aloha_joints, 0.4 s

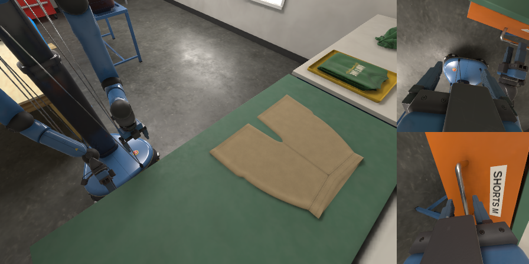R joints -28 -6 70 -76 -30 2, 503 -111 94, 86 -9 -50, 50 -5 87, 45. L joints -17 6 106 0 -112 17, 449 104 254, 0 0 -100, 0 -100 0, 94. Torso joints 659. Base. Camera 1014 -38 970, -44 43 -79, 72 70 -2
[-0.294, 0.113, 1.851, 0.000, -1.963, 0.295, 1.00, -0.493, -0.113, 1.217, -1.321, -0.523, 0.042, 0.48, 0.659, 0.000, 0.000, 0.000]

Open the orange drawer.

[-0.294, 0.113, 1.851, 0.000, -1.964, 0.295, 1.00, -0.461, -0.066, 1.142, -1.368, -0.490, 0.079, 0.48, 0.659, 0.000, 0.000, 0.000]
